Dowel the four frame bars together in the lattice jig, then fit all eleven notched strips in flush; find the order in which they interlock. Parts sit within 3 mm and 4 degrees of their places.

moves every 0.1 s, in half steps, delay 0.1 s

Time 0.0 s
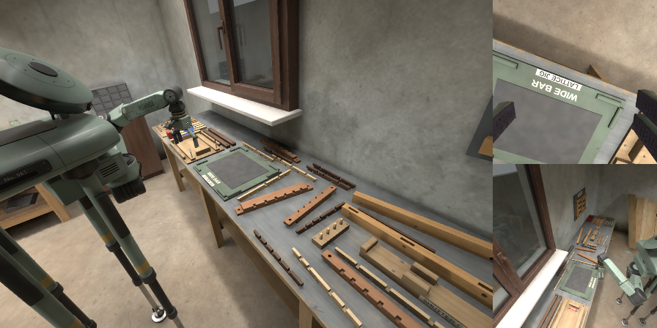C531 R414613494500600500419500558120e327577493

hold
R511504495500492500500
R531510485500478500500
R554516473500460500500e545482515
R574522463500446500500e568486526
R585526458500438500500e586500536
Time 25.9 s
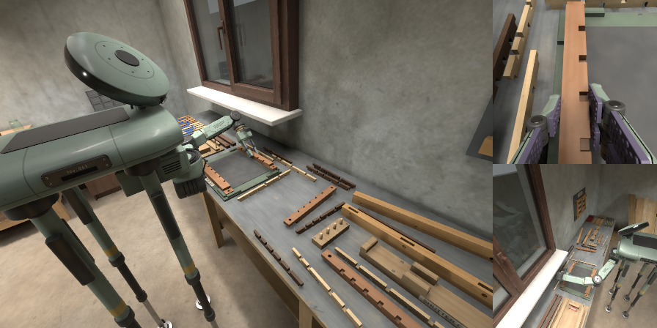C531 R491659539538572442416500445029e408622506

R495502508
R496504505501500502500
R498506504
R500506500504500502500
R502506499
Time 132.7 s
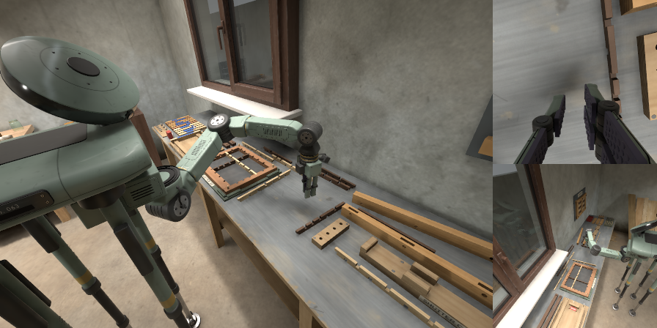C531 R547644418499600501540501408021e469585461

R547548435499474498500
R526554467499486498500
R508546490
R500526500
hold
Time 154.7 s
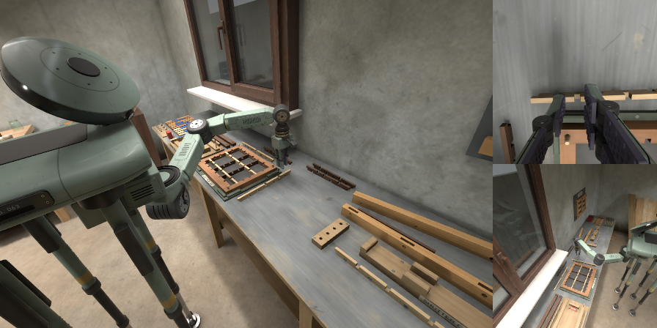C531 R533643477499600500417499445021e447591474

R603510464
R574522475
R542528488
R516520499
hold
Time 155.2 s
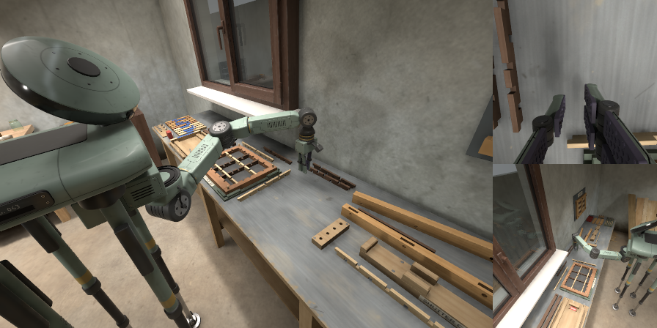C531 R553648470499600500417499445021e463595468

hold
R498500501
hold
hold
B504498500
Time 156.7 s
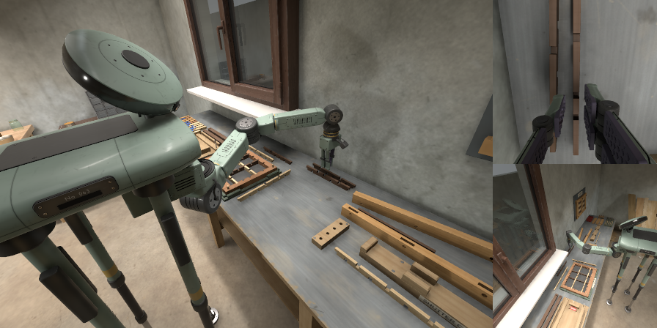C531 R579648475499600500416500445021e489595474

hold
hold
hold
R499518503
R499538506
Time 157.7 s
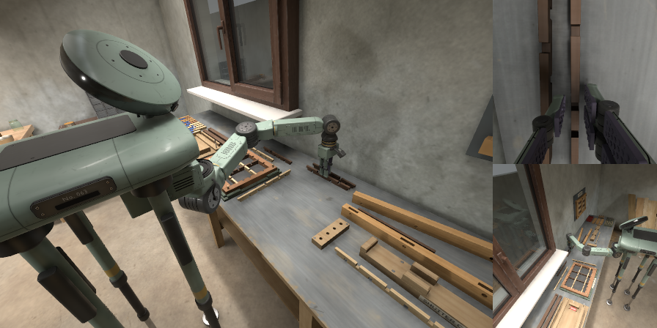C531 R579662476500600500416500445021e489601475

R500514500
R500508500
hold
hold
R500498500500500500479
hold
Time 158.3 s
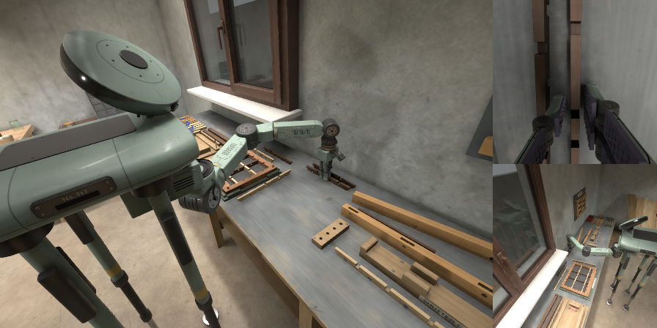C531 R579664476500600500416500445021e489602476

hold
hold
hold
hold
hold
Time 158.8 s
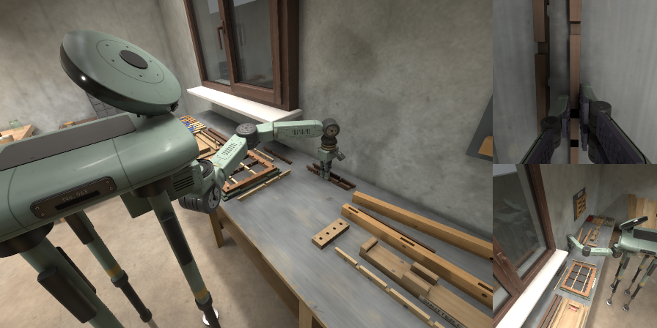C531 R579664476500600500416500445009e489602476

hold
hold
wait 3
R499500498
hold
hold
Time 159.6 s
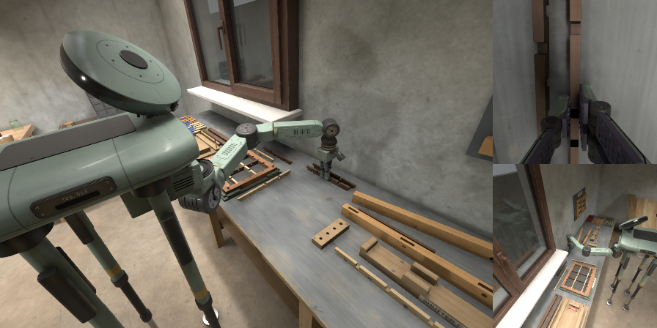C531 R579664476500600500416500445009e488602476

hold
R500474500
R500444500
R497410502500498500500
R489394505500496500500
R457416522500486500500
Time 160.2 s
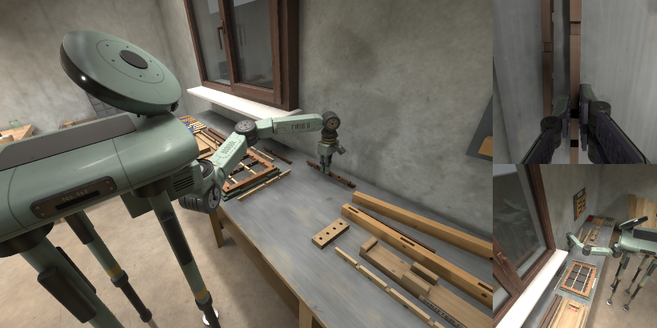C531 R578650476500600500417500444009e488594474

R421446540500474500500
R399480554498466501500
R393494555498464501500
R390500550499464503500
R387500545499464503500
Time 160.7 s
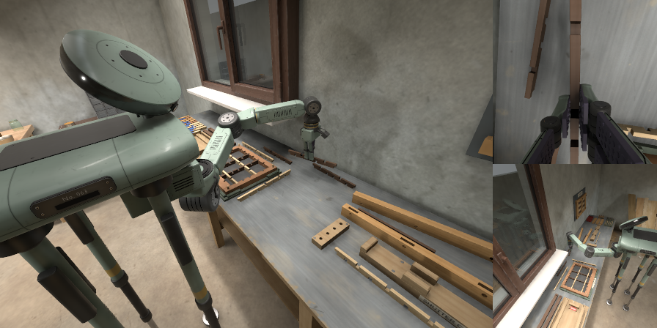C531 R555640488500600500434501425009e463588481

R383502536498466501500
R381502525500470500500
R382500522501472502500
R380500523499470503500
R379502529498468501500
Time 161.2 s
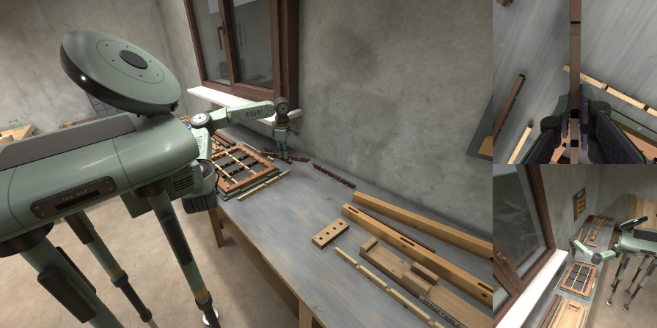C531 R524640496500600501459501409009e432586481

R380502535498468501500
R386500541498466501500
R393500548498466501500
R401500564501464502500
R409500581501460502500
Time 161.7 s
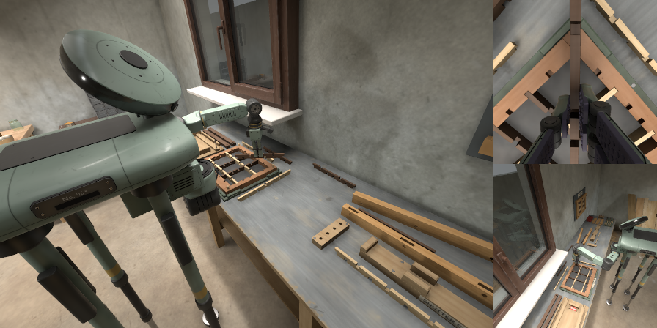C531 R493640507500600500489500401009e408586473

R419500589501458502500
R422500589501458502500
R415500586501458502500
R409500576502460499500
R402500566503462501500
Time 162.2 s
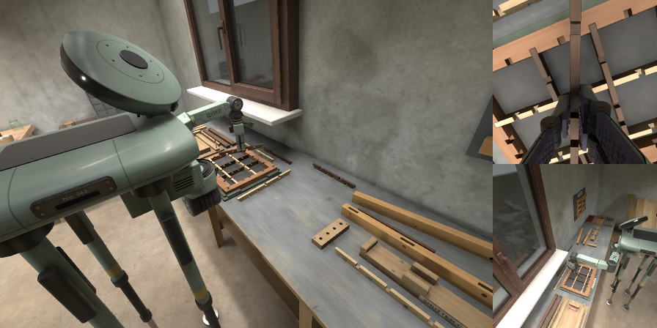C531 R470640530500600499528500404009e402587470

R397504558501464502500
R406526550501468502500
R426550537500476500500
R459558521501486502500
R488548507
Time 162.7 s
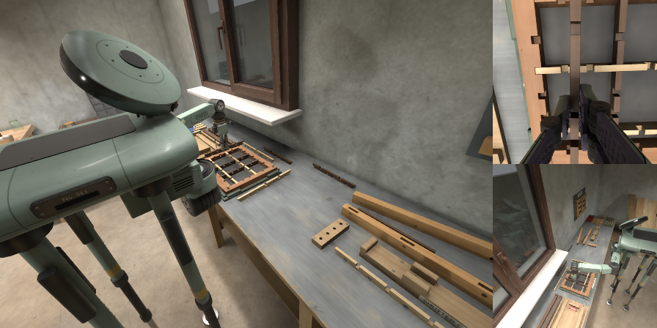C531 R446647543500600499554500416009e396592468

R502526499
hold
R500500500
hold
hold
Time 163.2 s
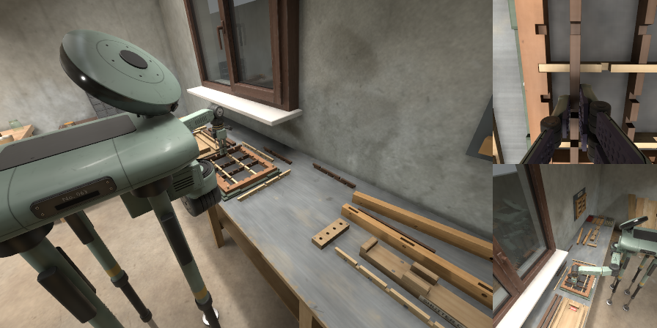C531 R446652544499600500555501416009e396594468

R503504501
R504508502
R502512503
R501512502
R500512500502500499500
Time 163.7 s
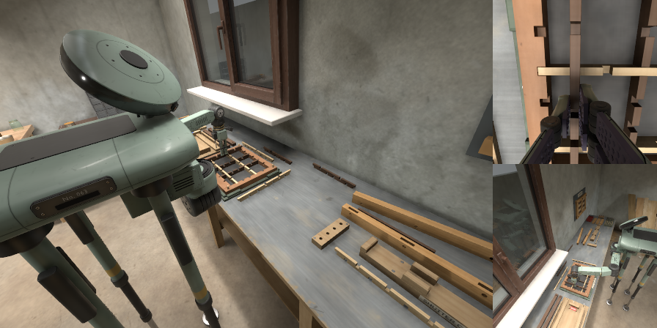C531 R446654544499600500555501416009e396595469

R500510500
R499512498
R502514499
R500510500
R499506506
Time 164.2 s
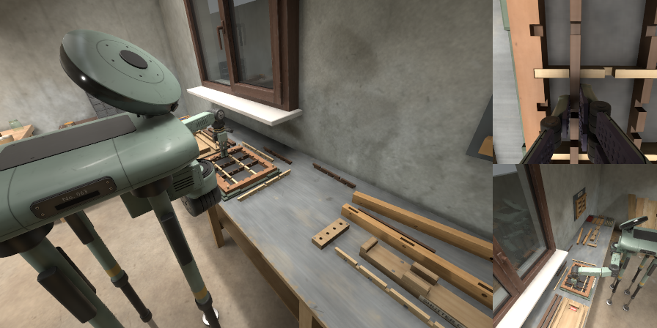C531 R446657544499600501555501416009e396596469

R499504506
R498504501
R499502498
R500502496
R502502496
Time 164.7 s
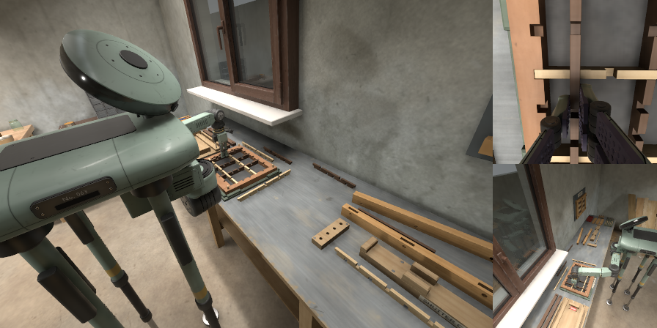C531 R446657544499600501555501416009e395596469

R503502498
R503504501
R501506502
R501508502
R500512500
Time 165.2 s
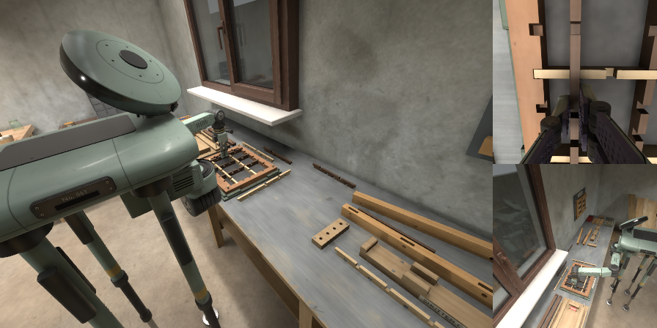C531 R446658544499600501555501416009e396597469

R500514500
R501514502
R501516502
R503518501
R503518501
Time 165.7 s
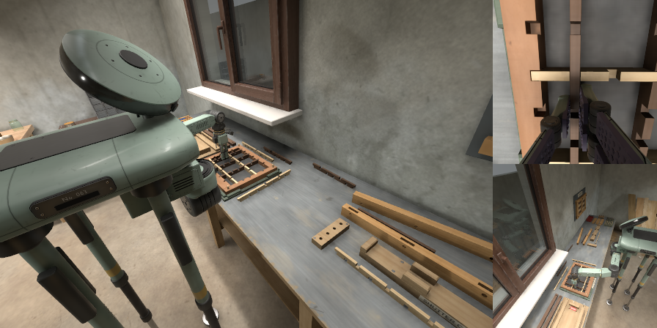C531 R446660544499600501555501416009e395598469

R500518500
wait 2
R500512500500500500510
R500504500500500500509
R500500500
R500494500
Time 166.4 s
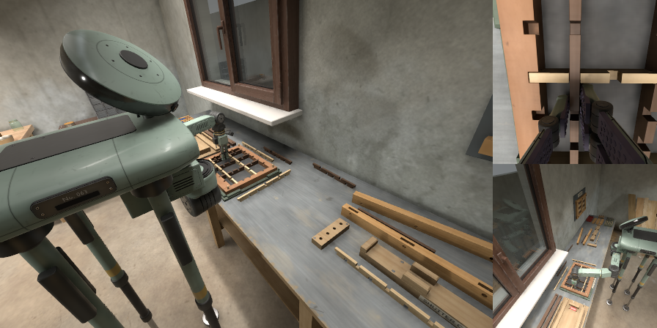C531 R446661544499600501555501416018e395598469

hold
hold
hold
hold
R500472500
R502442496500500500503
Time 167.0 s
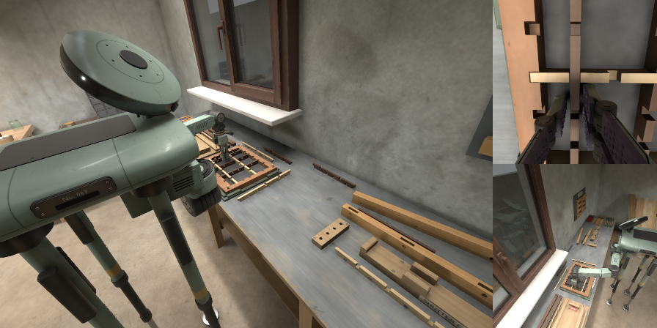C531 R446659544499600501555501416018e395597469

R514420477500504500500
R529418456500510500500
R547446428500516500500
R559482406498520501500
R569500395498522501500
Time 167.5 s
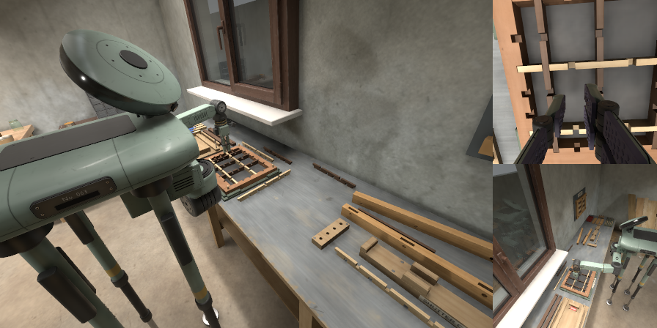C531 R455643530499600502546502411021e393587464

R570502393497524499500
R568500394497524499500
R570500393499524498500
R571502392499522498500
R570502393497522499500e514518519
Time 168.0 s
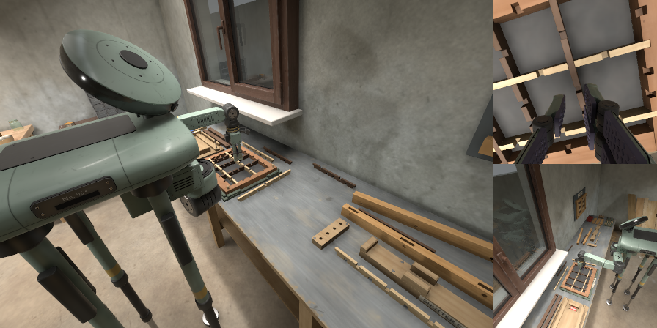C531 R474643501499600502526502403021e392584462

R569502395497524499500e524526530
R571502394497524499500
R570500393497522499500
R568500394497522499500
R569502395497524499500
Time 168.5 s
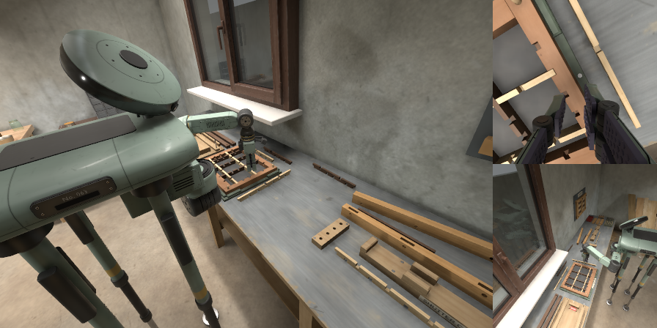C531 R492643473499600502505502400021e402584469

R571502394499524498500e576514546
R569500395499522498500e589520548
R569500395497522499500e599498537
R569500395497522499500e611492530
R569500395497522499500e623512531
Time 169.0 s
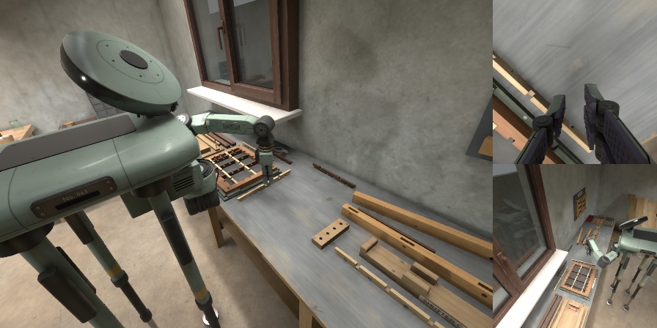C531 R511643444500600501484501401021e428584479

R569502395497524499500e630508520
R569502395499524498500e634496503
R566500395499522498500e640512497
R568500394499522498500e644514485
R568500398499522498500
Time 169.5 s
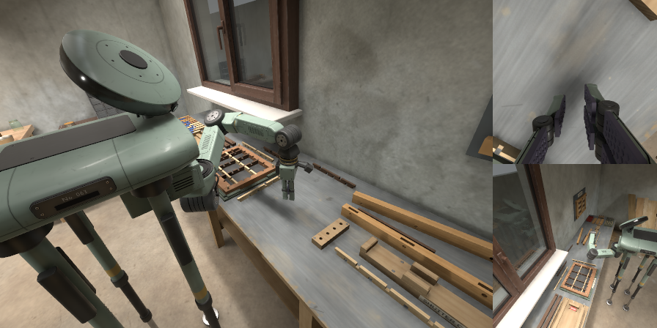C531 R529643416500600501463501407021e466586480

R569498395499522498500
R567500396497522499500
R569500395497522499500
R569500395499524498500
R567500396499524498500
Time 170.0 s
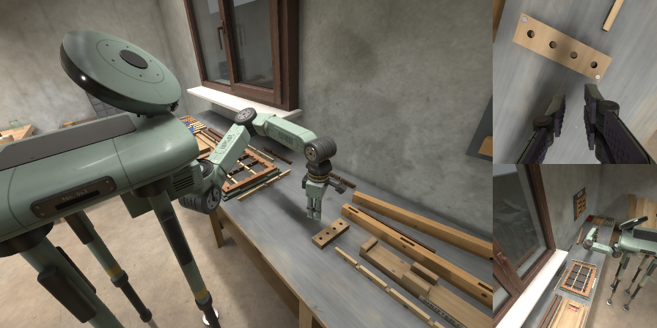C531 R547643387499600500444500417021e498583463

R569500395499522498500
R570500397499522498500
R572500396499522498500
R572500396499522498500
R570500397499524498500
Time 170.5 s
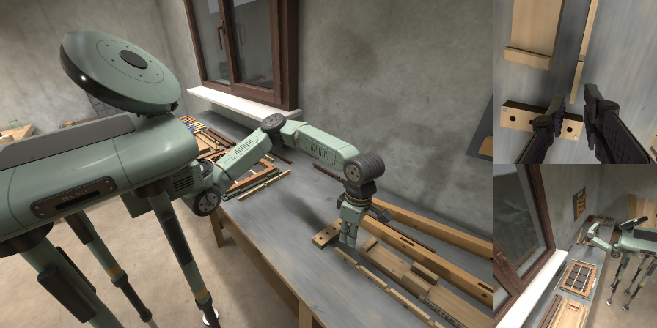C531 R565643359499600501428500430021e521585437

R568504398498524497500
R563524409498520497500
R551544428499516498500
R532554456499510498500
R515550486
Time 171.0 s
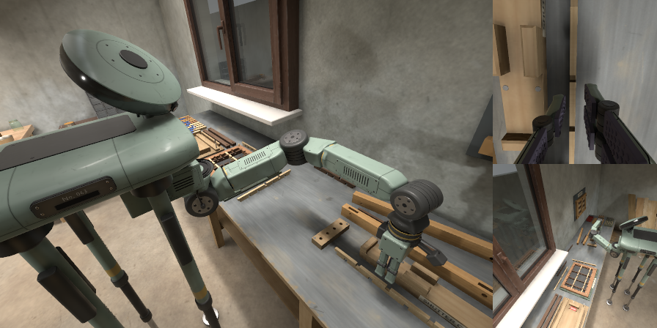C531 R579651337499600500418499443021e532592414

R505530504
hold
hold
hold
hold
R503516501
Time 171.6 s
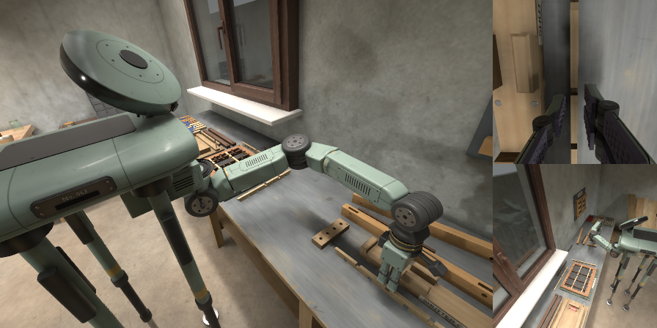C531 R579655338500600500418500443021e532594415

R503532501
R500540500
R500534500
R500526500
R500518500
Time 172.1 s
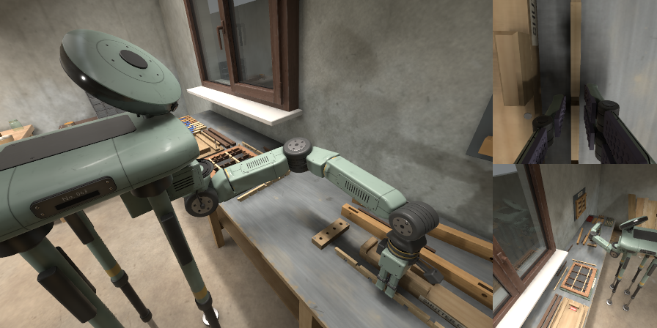C531 R580663337500600500418500443021e533598415

hold
hold
R500500500500500500479
hold
hold
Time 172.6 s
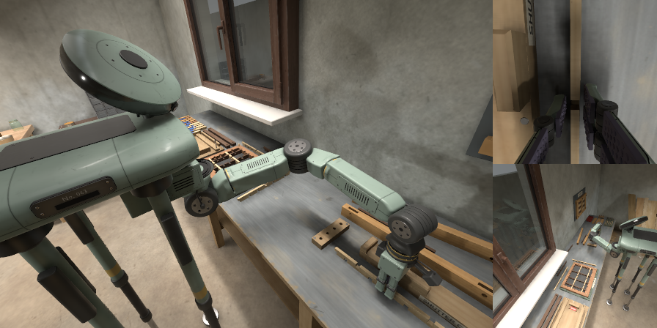C531 R580664337500600500418500443013e533598415

hold
hold
hold
hold
hold
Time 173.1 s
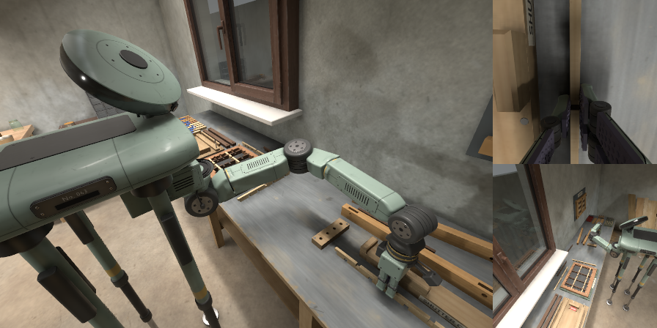C531 R580664337500600500418500443009e533598415

R500472500
R500440500
R496406505
R491392515
R470418547
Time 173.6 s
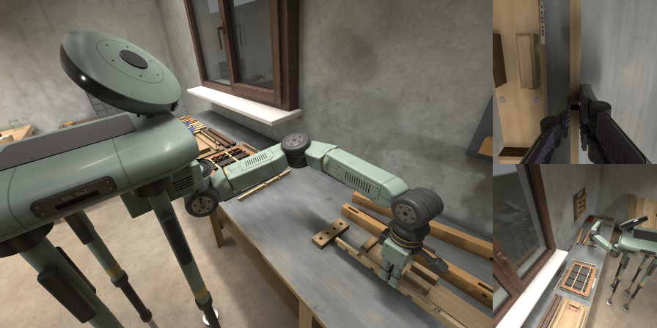C531 R579646339500600500418500443009e531590416

R448456580
R435484600
R429496606501500502500e447494611
R430502607
R431502605
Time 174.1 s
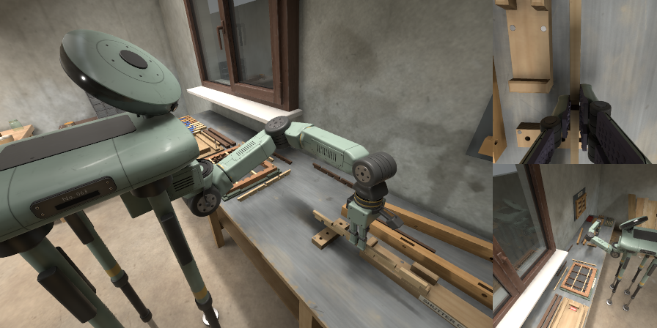C531 R562640364501600500418501443009e517585443

R429502606
R429502606
R430502607
R429502606
R428502607501502502500
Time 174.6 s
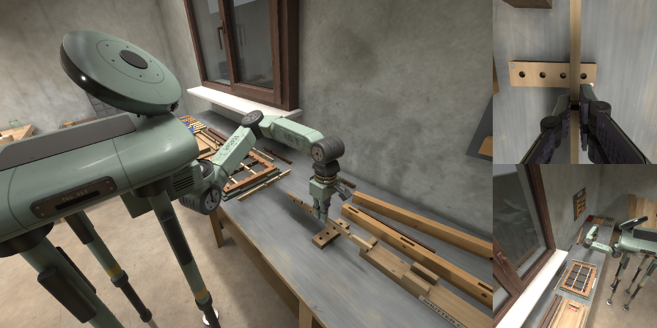C531 R544640392501600500418501443009e493586468

R428502607
R430502607e383534562
R431502605
R431502605
R431502605e364516524
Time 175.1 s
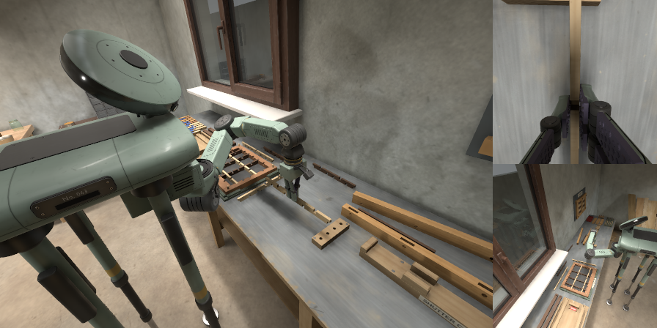C531 R525640421501600500417501444009e461594483

R429502608e354504509
R429500606e354490493
R429500606e361494481
R429500606e374506475
R430502607e379498465
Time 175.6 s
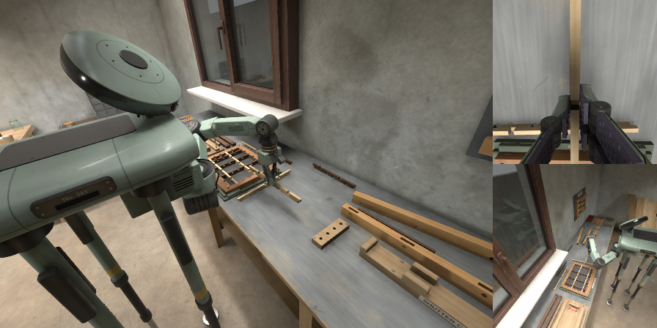C531 R506640449501600500417500444009e423595481

R430502607e396502462
R431500605501502502500e409490456
R429500606e420492456
R431500605e434506463
R433500604e445502466
